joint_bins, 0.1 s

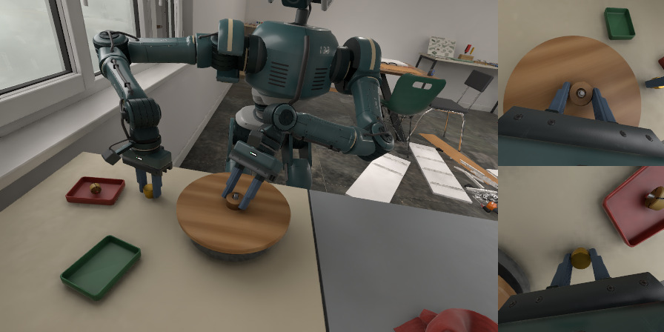R joints 65 83 -80 113 81 -76 -121, 367 -401 19, 1 0 -100, -48 -88 -1, 33. L joints 62 -5 -73 87 -144 76 37, 467 -191 83, 43 -42 -80, -71 -71 -1, 41. Torso joints 263. Base. Camera 914 -251 460, -83 15 -54, 10 99 12

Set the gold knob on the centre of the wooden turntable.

128 128 128 128 128 128 128 0 128 128 128 128 128 128 128 3 128 128 128 128
